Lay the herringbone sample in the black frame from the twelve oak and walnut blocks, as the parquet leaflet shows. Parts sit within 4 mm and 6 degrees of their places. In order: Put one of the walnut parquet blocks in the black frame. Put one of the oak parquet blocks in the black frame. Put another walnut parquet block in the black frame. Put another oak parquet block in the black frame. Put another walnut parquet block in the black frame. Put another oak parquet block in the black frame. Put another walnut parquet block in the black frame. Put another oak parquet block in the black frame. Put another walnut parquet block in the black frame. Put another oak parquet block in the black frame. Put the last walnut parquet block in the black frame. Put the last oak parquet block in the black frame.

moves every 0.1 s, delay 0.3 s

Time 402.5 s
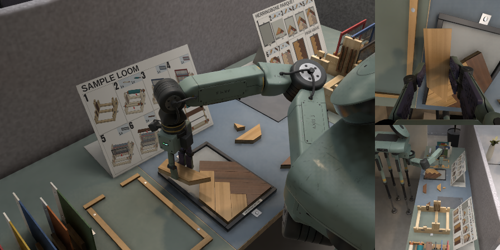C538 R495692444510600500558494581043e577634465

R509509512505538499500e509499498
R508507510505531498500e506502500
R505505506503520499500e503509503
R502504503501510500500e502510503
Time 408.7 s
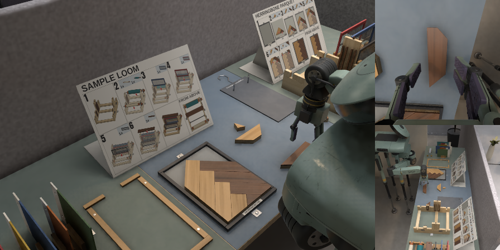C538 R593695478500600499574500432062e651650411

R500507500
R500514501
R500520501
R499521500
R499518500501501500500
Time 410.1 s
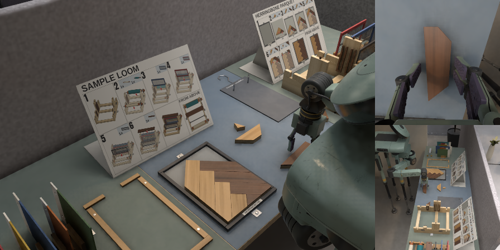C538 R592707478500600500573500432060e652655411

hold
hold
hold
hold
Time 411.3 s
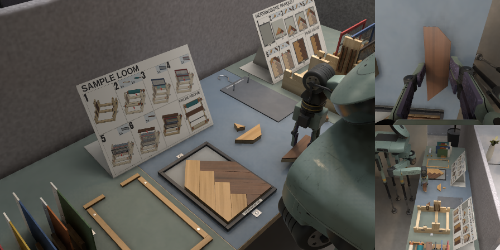C538 R592700478500600500574500433043e651652411

R451497500498460502500
R449500499498459502500
R449500499498459502500e475497538
R449500499497459503500e471491535
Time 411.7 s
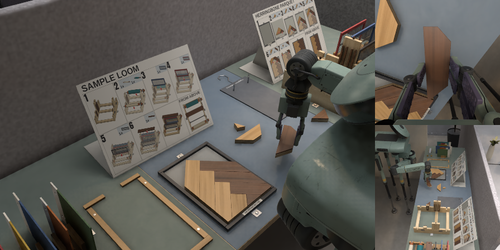C538 R576690478500600497596499472043e646644420

R450500499497459503500e469497536
R450501499498458504500
R450501499498458504500
R452504499498459504500e464507532
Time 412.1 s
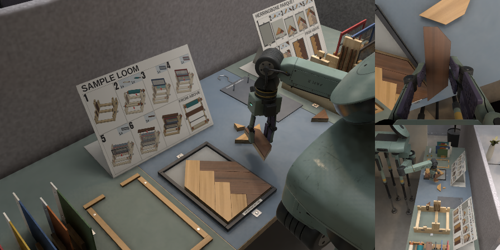C538 R554690477500600493595502533043e635643437

R453508499498459505500e464499526
R458512499499462505500
R463514499499464505500
R472514500499471504500
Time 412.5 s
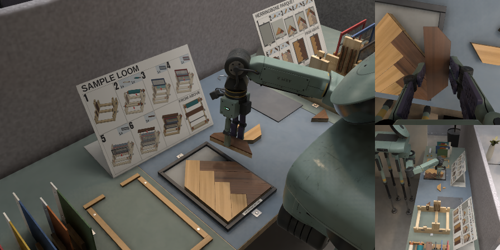C538 R533691477500599490557508582043e619646453

R481512500499480503500
R490507500500489502500
R496503500500495501500
hold
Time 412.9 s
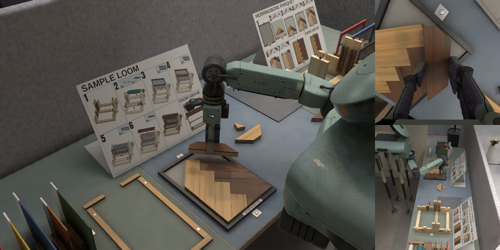C538 R519697476500599487512512599043e606650462

hold
hold
hold
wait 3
R500504500
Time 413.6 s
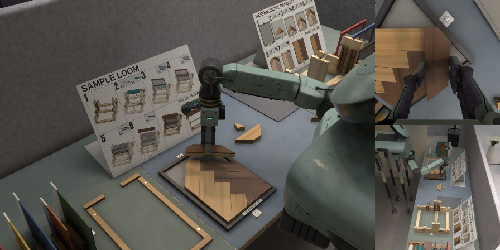C538 R517698476500599487505513599043e604652463

R500508500
R500509499
R500508499
R500505499
R500502498
R500501498
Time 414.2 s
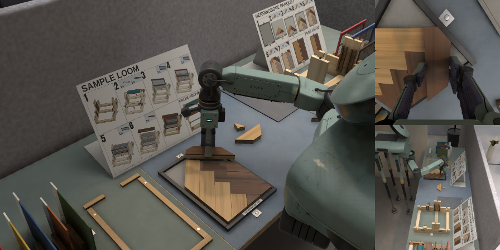C538 R517700476500599487505513599043e604653464

R500502499
R500504500
R500504500
R501503500
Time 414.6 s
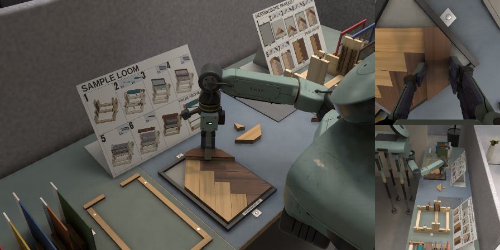C538 R517702475500599487505513599043e604654464

R501502500
R501501500
hold
R500500500
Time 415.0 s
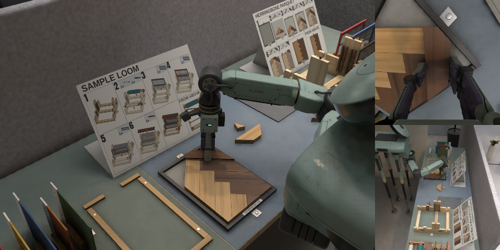C538 R517704475500599487505513599043e605654464

hold
R500500500500500500510
R500500500500500500509
hold
hold
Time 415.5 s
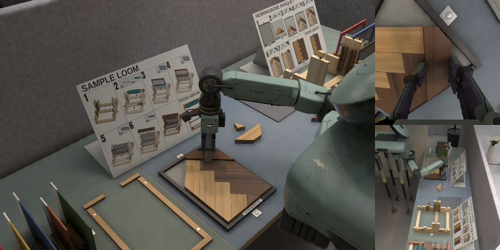C538 R517704475500599487505513599043e605655464

hold
R500500497
R500499495
R500499496
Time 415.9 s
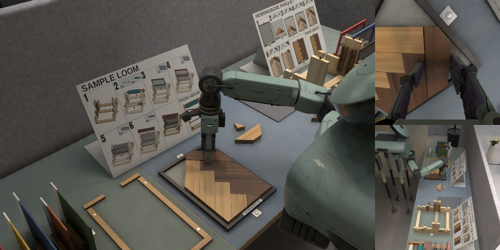C538 R517704475500599487505513599052e605655464

R500499499
R500493501
R502485503500499500500
R506474507500497500500
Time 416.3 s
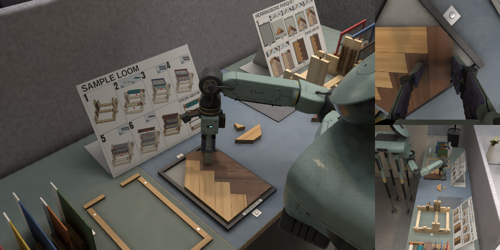C538 R517704474500599487505513599052e605654463

R511468511500495501500e505480493
R522473518502490501500e513481489
R531483523503484502500e520482484
R538493528503480502500e525491483
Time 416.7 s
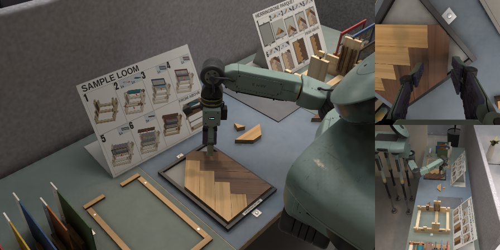C538 R519696476500599487502513599052e605652463

R541499529504478502500e524501485
R541503529504477501500e523498484
R541505529504476501500e521498484
R539507527504476500500
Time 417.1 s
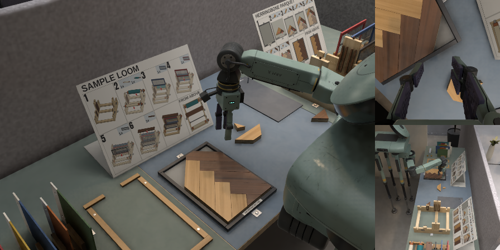C538 R533690486499600491477508597052e613645457

R534510524504479500500
R527511519504483500500
R519509513503488500500
R510505507501493499500
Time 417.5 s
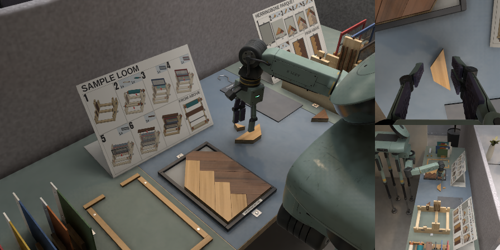C538 R550692498500600497445503583052e622646450

R504503503500497499500
R501501501501499500500
hold
R500500500500500500500
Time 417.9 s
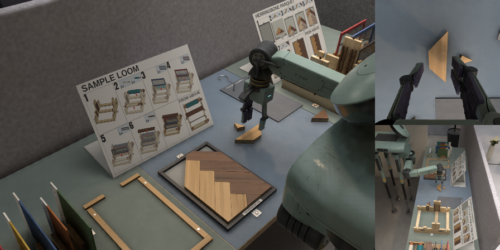C538 R557695503500600500433500574052e626650448

R499500500
hold
hold
hold
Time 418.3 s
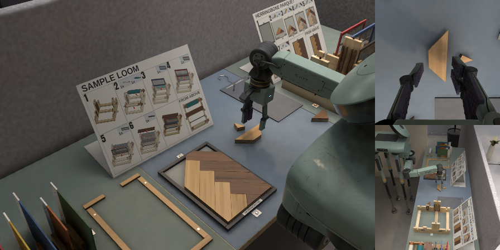C538 R557695504500600500432500574052e627650448

R500507500
R500515501
R500520501
R500521500
R500518500
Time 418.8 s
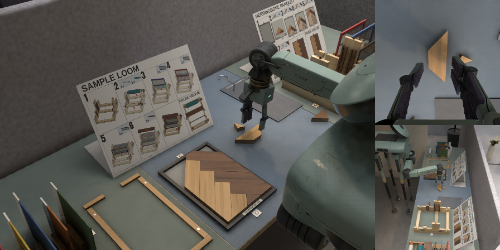C538 R557696504500600500432500574052e627651448

R500513500
R500507500
hold
hold
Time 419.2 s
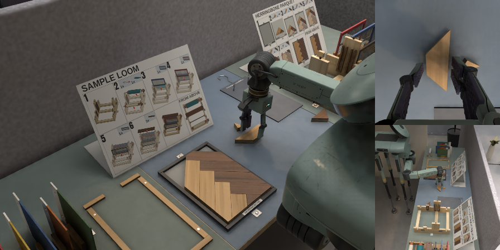C538 R557705504500600500432500574052e627655449

R500500500500500500481
hold
hold
hold
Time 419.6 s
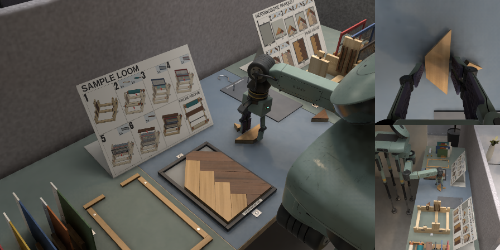C538 R557707504500600500432500574052e628656449

hold
hold
hold
hold
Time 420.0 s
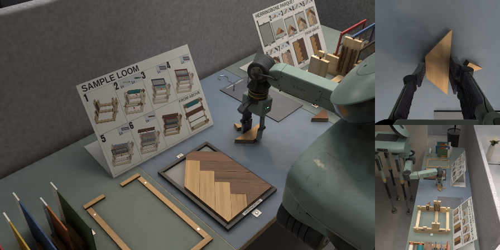C538 R557707504500600500432500574044e628656449

hold
hold
R500492500
R500482500
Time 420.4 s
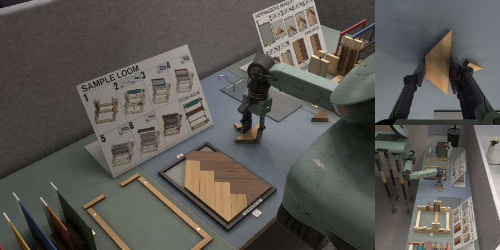C538 R557707504500600500432500574043e628656449

R497469498500503500500
R492462494500508499500
R481469487500518499500
R470479480500529498500
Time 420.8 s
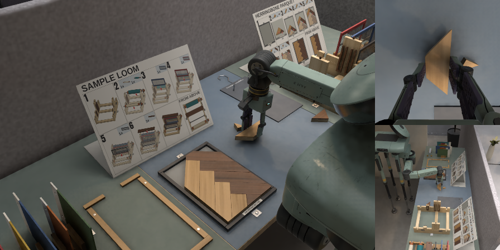C538 R557701504500600500433500574043e627654448

R462491474500537498500
R457497471501541498500
R457501470501542498500
R456500470501544498500
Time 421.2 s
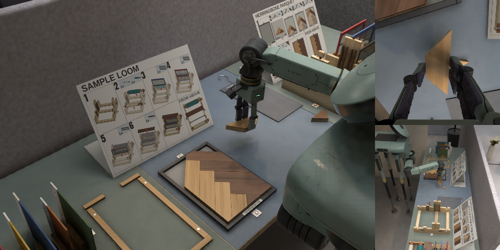C538 R547690497502600500460501592043e623644450

R457500471502543498500e470490514
R457500470503543498500e468496516
R456501470503543498500e465500517
R457501471503543498500e462502517
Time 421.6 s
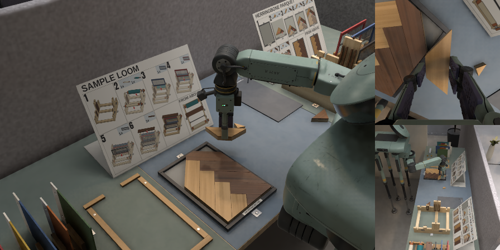C538 R528690484506600500522499598043e611634453

R458504472503543498500e461502515
R460507473504543498500e460502513
R464511476504540498500e463504511
R468514478504537499500e466499506
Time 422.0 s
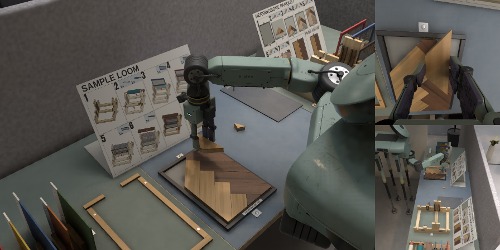C538 R512690473509600500570494571043e596634461

R476515483504531499500e473503505
R484512489503522499500e482512507
R491507494501513500500e490513506
R496503498501505500500
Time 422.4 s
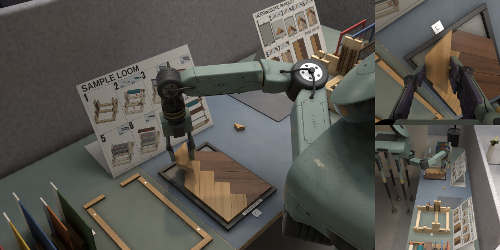C538 R495695461513599499598488513043e579634465

hold
R500500500500500500500
hold
hold
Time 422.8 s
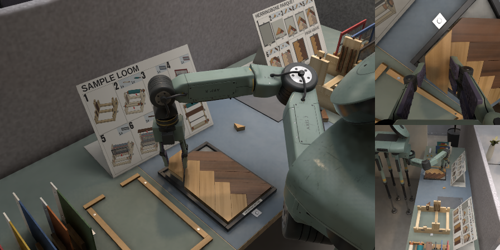C538 R491698459513599500599487496043e573637467

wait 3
R500504499
R500508499
R501509499
R501507500
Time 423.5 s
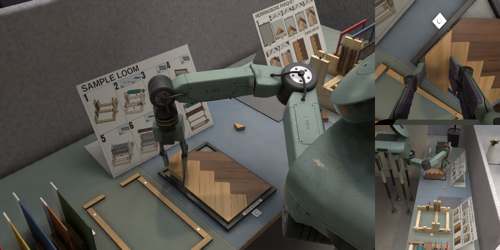C538 R491698459513599500599487496043e573637467

R501504500
R502502500
R502502500
R501502500
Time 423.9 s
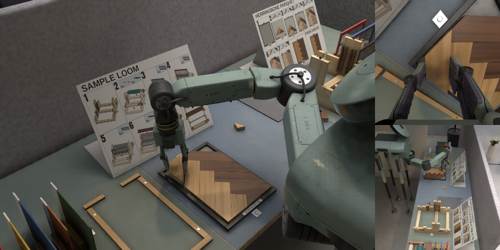C538 R492702459513599499599487496043e574639468

R500503500
R500504500
R500504500
R500503500
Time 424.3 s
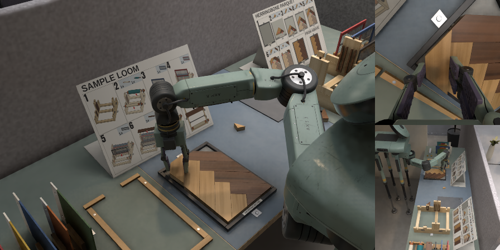C538 R492703459513599500599487496043e574639468

hold
hold
R500500500
hold
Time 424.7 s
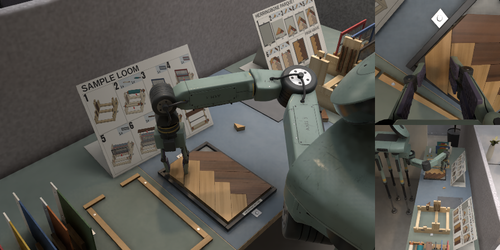C538 R492704459513599500599487496043e574640468

R500500500500500500510
R500500500500500500509
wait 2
R501500500
R503500500
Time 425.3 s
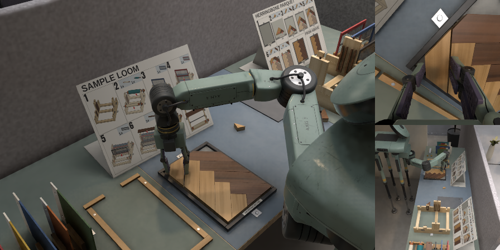C538 R492704459513599500599487496050e574640468

R505500500
hold
R501498500
R500491500
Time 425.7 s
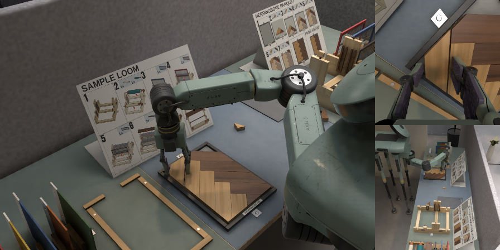C538 R492704459513599500599487496052e575640468

R501483501
R505472504500501500500
R512466509500502500509
R526473516501505501500
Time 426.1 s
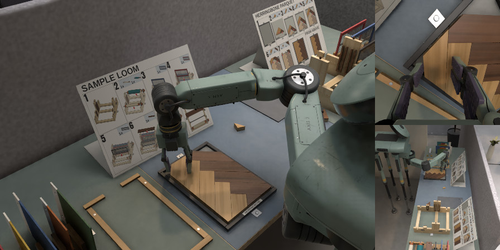C538 R494703459513599499599487496052e576639468

R538487521501507501500
R545496524501507501500
R548499526501508501500e547507488
R548500526500508501500
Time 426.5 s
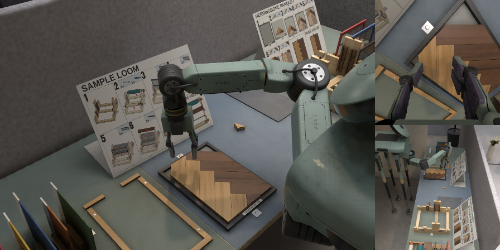C538 R499691463512599500599488492057e582634464

R549500527500508501500
R548500525501508500500
R549501525501508500500
R549500526501508501500
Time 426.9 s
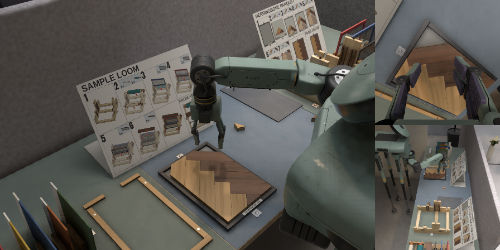C538 R520690474510600499598490480061e603636459

R548500526501508501500
R549500527501509501500
R548500526501508500500e523509483
R548500526501508500500
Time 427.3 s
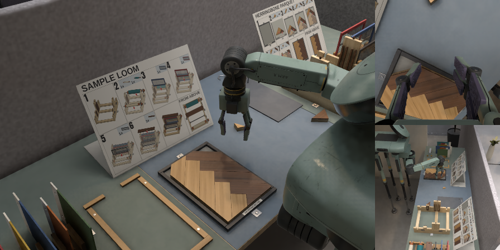C538 R538690483508600499595492471061e619638451

R547500526501508501500
R549500526501508501500
R550500526501508501500
R549500526501508501500
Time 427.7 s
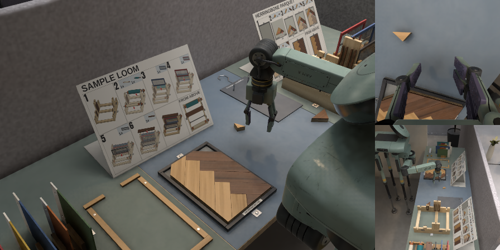C538 R562690496506600499590494457061e629642443

R548500526501509501500
R548500526501509500500
R548501526501508500500
R548502526501508501500
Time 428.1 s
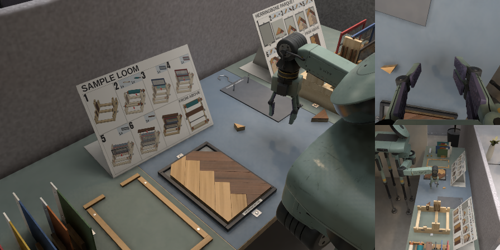C538 R580690506504600499585496448061e635644437

R548503526500508501500
R547506526500508501500
R543509524501508500500
R535512520501507500500
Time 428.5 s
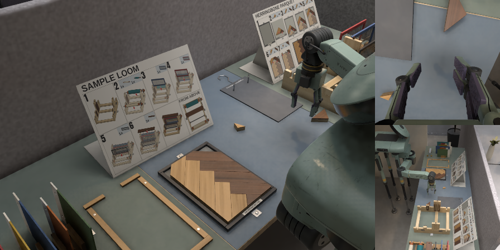C538 R604690518502600500577498437061e636646437

R524511514501505500500
R512507508501503500500
R505503504
hold
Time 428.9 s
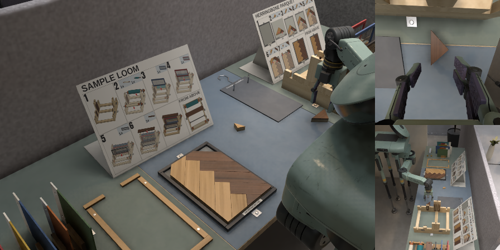C538 R622694528500600499569499428061e634649441

hold
hold
hold
hold
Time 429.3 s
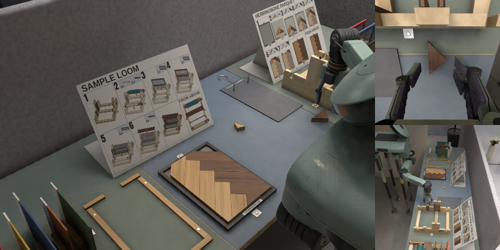C538 R626696530500600499567500426061e633650442

R500507500
R500514500
R500519500500499500500
R500520500
R500518500
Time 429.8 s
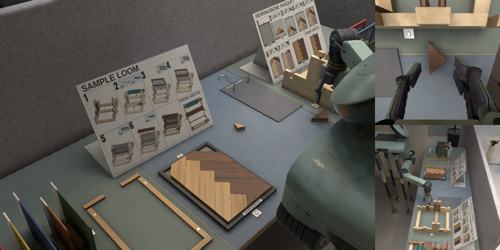C538 R626696530500600500567500426061e633650442

R500514500
R500508500
hold
hold
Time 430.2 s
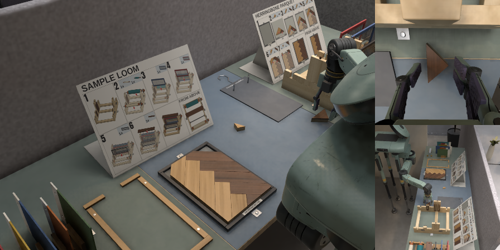C538 R626705530500600500568500427061e635654441

R500499500500500500467
hold
hold
hold
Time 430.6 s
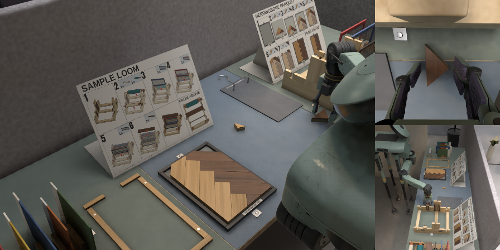C538 R626707530500600500568500427061e635655441

hold
hold
hold
hold
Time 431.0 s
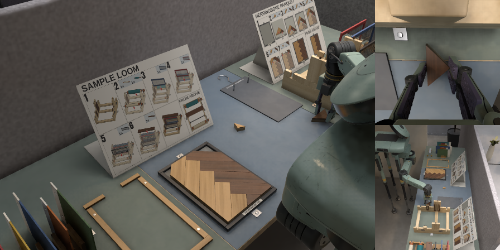C538 R626706530500600500568500427039e635655441

hold
hold
hold
hold
